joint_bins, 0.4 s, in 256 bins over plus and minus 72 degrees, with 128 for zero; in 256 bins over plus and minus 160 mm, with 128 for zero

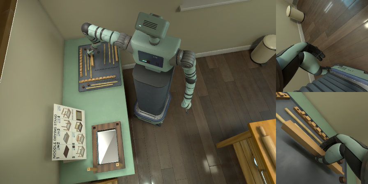R joints -5 98 -102 94 -37 -53 -141, -23 -671 862, 1 0 -100, 50 -87 0, 16, tips 12 29 104, 19 56 105, 3 58 106. L joints -12 16 -10 45 38 -68 148, 39 353 556, 5 -40 -92, 79 -55 28, 30, tips 13 -18 104, 17 -61 105, 3 -60 105. Torso joints 371. Base. Camera 754 250 2300, -36 -21 -91, -38 92 -6

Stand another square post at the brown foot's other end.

128 144 134 147 123 123 158 4 129 132 128 128 128 128 129 122 125 128 128 128 128 128 128 128 94 128 128 128 128 128 128 128 128 128 128 128 128 128
